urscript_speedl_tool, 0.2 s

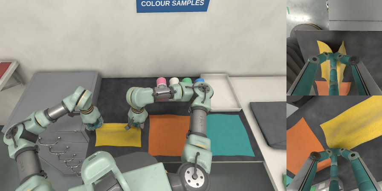R -40 794 444, -3 100 0, -51 -2 86, 1, tips 0 -6 147, 7 5 147, -9 4 148. L -260 794 442, 3 100 0, -51 2 86, 0, tips 0 8 147, 7 -4 145, -6 -6 147. Base. Camera 892, -1 78 63, 100 2 0

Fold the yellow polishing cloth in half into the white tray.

speedl(in_tool([0.003, 0.049, -0.144, 0.00, -0.05, -0.13]), a=5) # right
rq_move(224) # right
set_thumb([0.000, 0.000, 0.000]) # right
set_index([0.000, 0.000, 0.000]) # right
set_middle([0.000, 0.000, 0.000]) # right
speedl(in_tool([-0.003, 0.007, -0.146, 0.01, -0.02, -0.11]), a=5) # left
rq_move(231) # left
set_thumb([0.000, 0.000, 0.000]) # left
set_index([0.000, 0.000, 0.000]) # left
set_middle([0.000, 0.000, 0.000]) # left
set_base([0.000, 0.000, 0.00])
